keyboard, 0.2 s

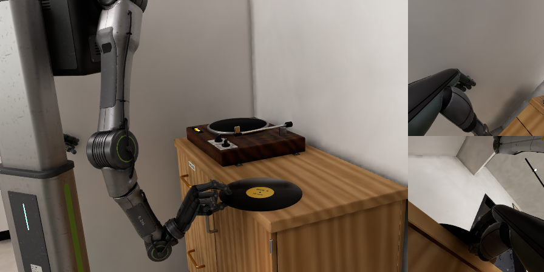R 31 495 1126, 99 0 16, 0 -100 0, 16, tips 18 39 148, 28 72 149, 8 72 149, -11 48 78, -25 46 71. L -597 460 1692, 82 53 22, 21 8 -97, 114, tips 18 13 147, 25 -124 148, 5 -124 149, -15 -125 145, -33 -123 122. Camera 499, -2 26 97, 100 7 0

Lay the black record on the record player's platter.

R> d1
